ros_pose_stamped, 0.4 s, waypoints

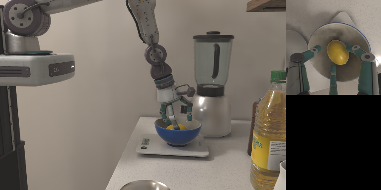R 499 79 88, 34 6 -94, -87 -35 -34, 66, tips 0 -38 122, 34 20 123, -36 21 123. Camera 478 -724 329, -11 98 -19, 99 12 0
pose: {position: {x: 0.4994, y: 0.0792, z: 0.0882}, orientation: {x: -0.813, y: 0.556, z: -0.124, w: 0.121}}
gripper: {position: 0.0655}
thumb: {thumb_x: 0.0000, thumb_y: -0.0379, thumb_z: 0.1224}
index: {index_x: 0.0340, index_y: 0.0196, index_z: 0.1226}
middle: {middle_x: -0.0357, middle_y: 0.0206, middle_z: 0.1226}

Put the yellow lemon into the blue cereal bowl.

pose: {position: {x: 0.4640, y: 0.0726, z: 0.1494}, orientation: {x: -0.799, y: 0.547, z: -0.178, w: 0.174}}
gripper: {position: 0.1048}
thumb: {thumb_x: 0.0000, thumb_y: -0.0633, thumb_z: 0.1230}
index: {index_x: 0.0544, index_y: 0.0314, index_z: 0.1232}
middle: {middle_x: -0.0545, middle_y: 0.0315, middle_z: 0.1232}
